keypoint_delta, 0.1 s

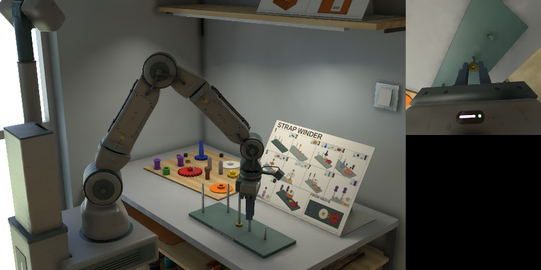R 140 718 1442, 0 100 0, -24 0 -97, 21. Base. Camera 793, 0 30 95, 100 1 0

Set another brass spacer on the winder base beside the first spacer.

R500502500499500496501500505 B500500500
